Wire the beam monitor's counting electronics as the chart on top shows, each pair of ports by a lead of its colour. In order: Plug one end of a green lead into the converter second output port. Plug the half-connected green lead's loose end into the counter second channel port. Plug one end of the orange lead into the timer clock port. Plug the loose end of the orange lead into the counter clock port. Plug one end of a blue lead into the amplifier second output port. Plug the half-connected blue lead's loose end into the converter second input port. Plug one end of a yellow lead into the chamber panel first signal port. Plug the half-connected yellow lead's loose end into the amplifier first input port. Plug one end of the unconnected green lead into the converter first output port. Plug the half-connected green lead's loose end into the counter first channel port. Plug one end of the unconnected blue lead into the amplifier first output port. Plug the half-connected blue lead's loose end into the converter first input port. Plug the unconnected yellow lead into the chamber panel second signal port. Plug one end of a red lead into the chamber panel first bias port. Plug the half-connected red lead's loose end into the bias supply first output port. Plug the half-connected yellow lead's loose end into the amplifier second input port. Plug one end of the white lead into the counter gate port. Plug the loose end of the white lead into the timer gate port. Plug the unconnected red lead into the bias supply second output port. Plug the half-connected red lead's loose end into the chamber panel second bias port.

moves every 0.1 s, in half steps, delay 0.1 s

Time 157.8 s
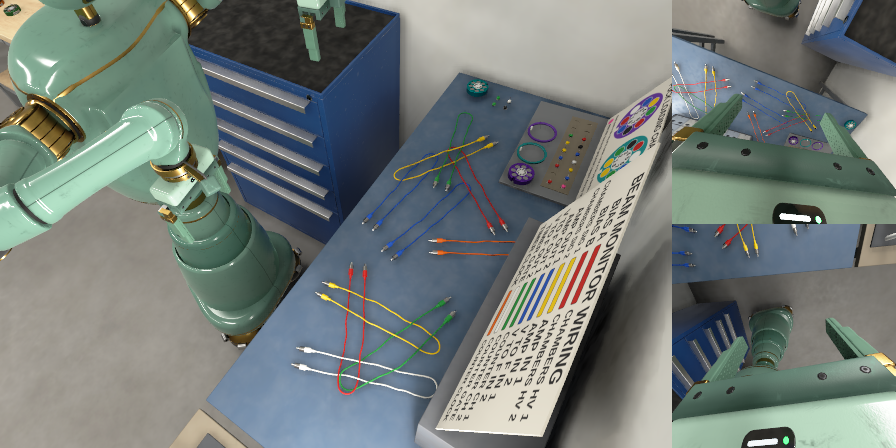C555 R422657368500600500458500409110e360611331 L479632458500600500543501590110e457596523

hold
R499492502 L497492501e493484501
R497478501e496474505 L497476501e483456503
R497462501e493456506 L499460502e478438501
R497456501e494450508 L498454504499500497500e480436500
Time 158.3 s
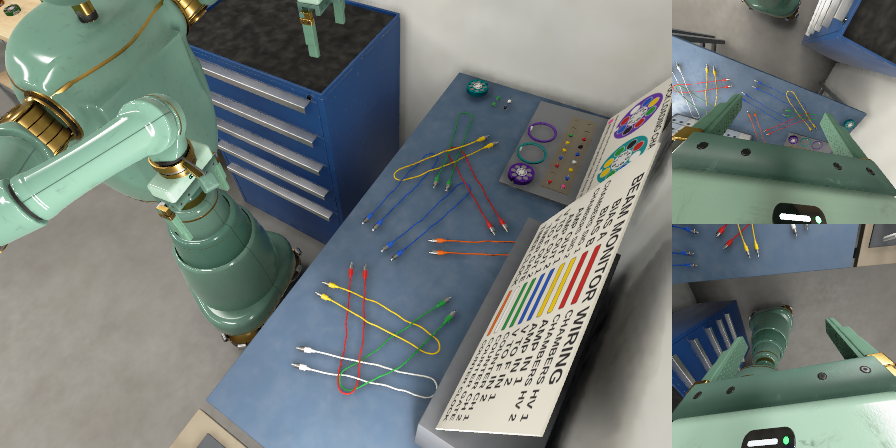C555 R422652368500600500458500409110e359606332 L479628458499600500543501590110e454588523

R497462501e495454506 L499462502e485446499
R500474500e498468504 L503476499500500500500e490462498
R503492499e499488502 Le495484496
hold
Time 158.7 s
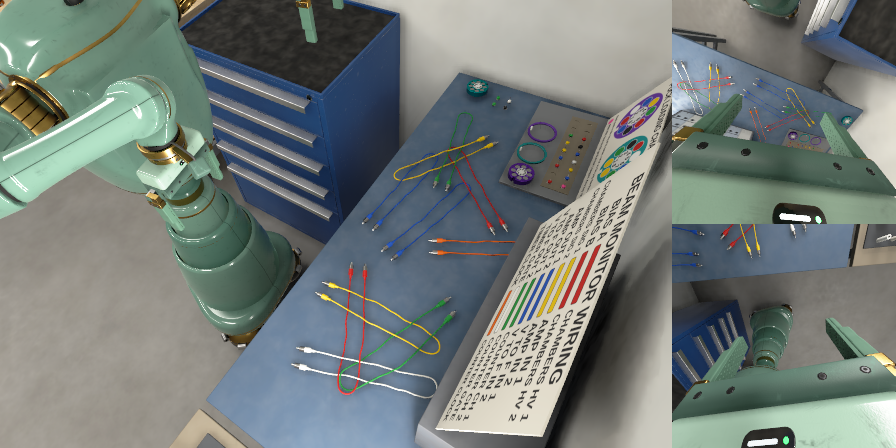C555 R422647368500600500458500409110e358599333 L479622458500600500543501590110e451580523

hold
hold
hold
hold
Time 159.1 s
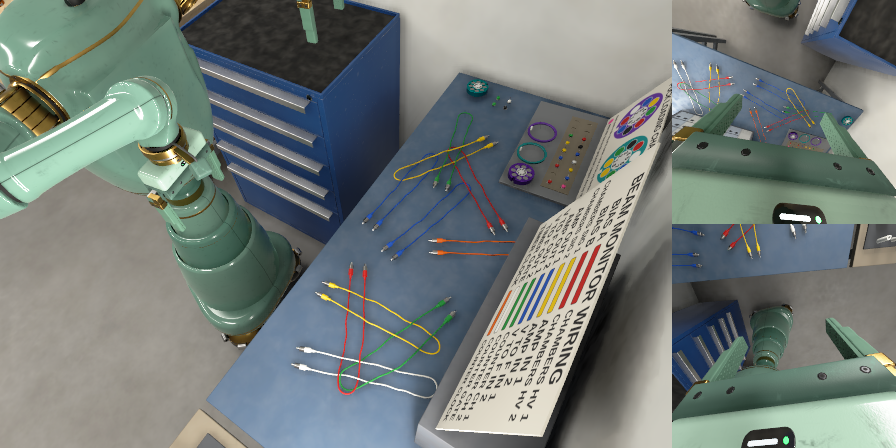C555 R422647368500600500458500409110e358599333 L479622458500600499543501590110e451580523

B502500498
B504499496
B506498494
B508498491
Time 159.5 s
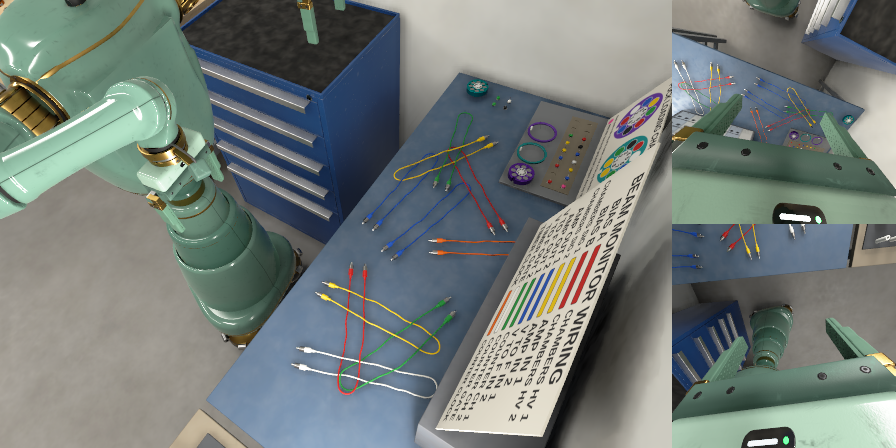C555 R422647366500600500457500410110e358599332 L480622456500600499544501590110e453580521

B511498489
B513497487
B514496485
B517496482
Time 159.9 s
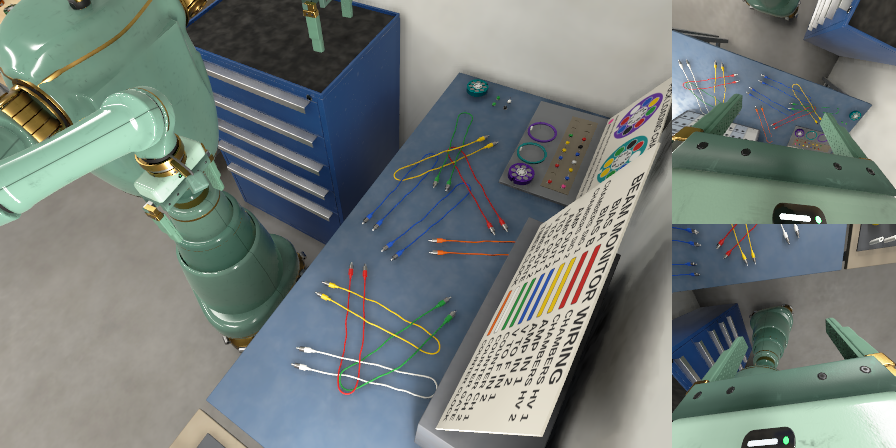C555 R423647360500600500453500412110e357599328 L484622447500600499548501588110e460580513

B519496480
B520495479
B521494478
B523494476
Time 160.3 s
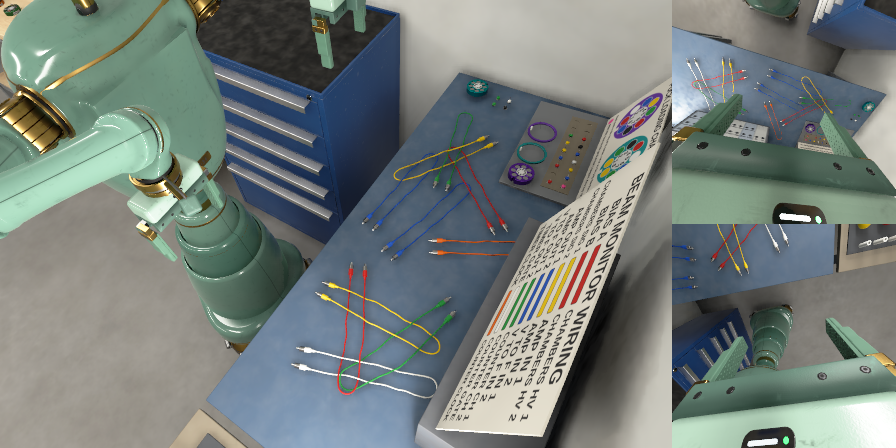C555 R423647351500600500449500414110e356599324 L489622435499600499553501585110e467580504

B524494475
B526494473
B527493472
B527493472
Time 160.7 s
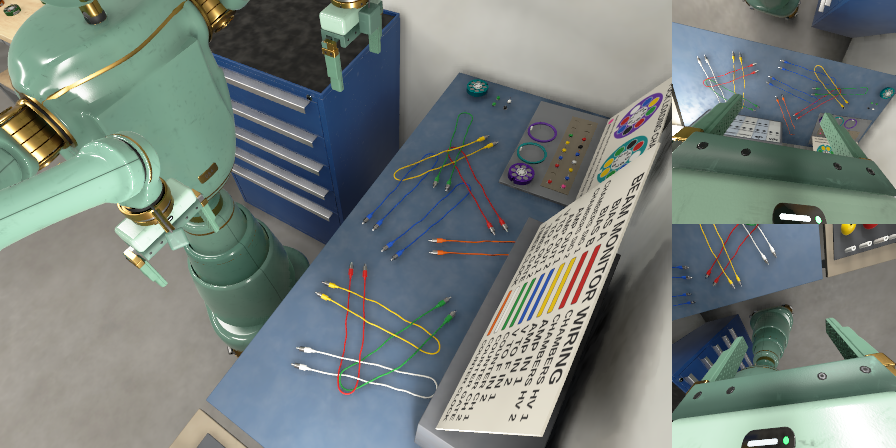C555 R422647337500600500441500419110e353599315 L496622414499600499560501580110e481580483

B527493472
B527493471
B528493471
B527493471
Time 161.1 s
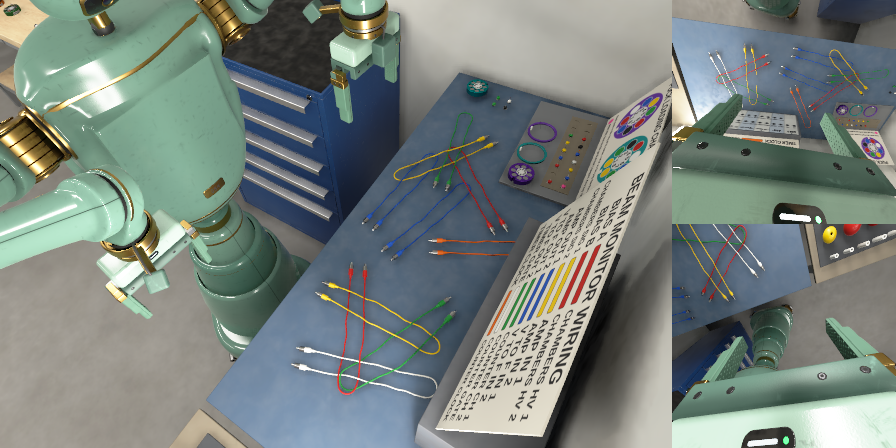C555 R420647323500600500434500425110e349599307 L500622394499600500567501574110e491580464

B527493471
B527493472
B527493473
B525494474
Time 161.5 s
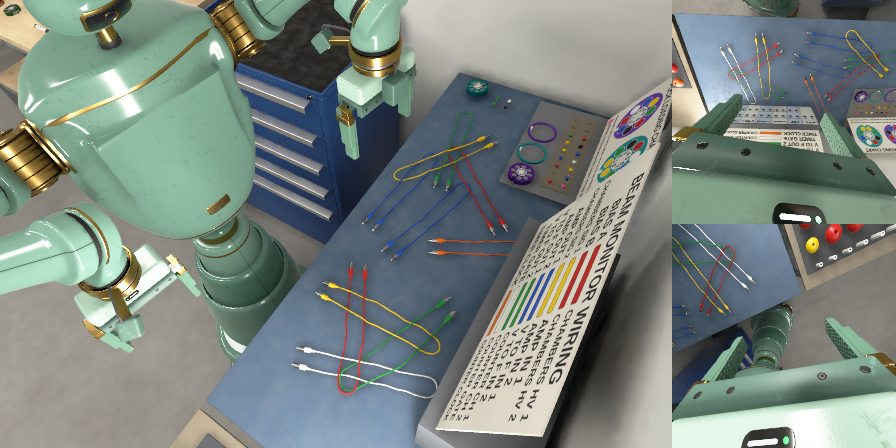C555 R417647310500600500428500431110e345599300 L503622373499600500573501568110e500580444

B525494474
B523494476
B522495477
B521495478
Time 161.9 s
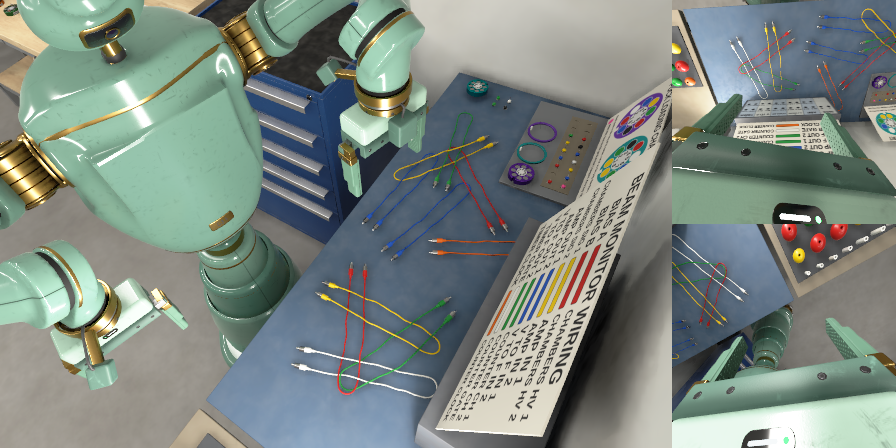C555 R413647298500600500423500436110e341599294 L504622355499600500578501563110e506580426

B519495480
B517496482
B515496484
B513497487
